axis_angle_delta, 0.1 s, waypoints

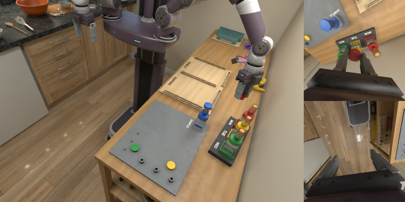R 325 -127 1196, 0 0 -100, 0 100 0, 94. L 183 668 1133, 10 11 -99, -79 61 -1, 38. Base. Camera 940 590 1641, -65 -31 -69, -52 85 10

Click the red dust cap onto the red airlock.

right position: 0.1 0.0 0.0
left position: -4.0 4.6 -1.0; rotation: 0.38 0.28 -0.88 1.4; gripper: 2.4
base: 0.0 0.0 0.0
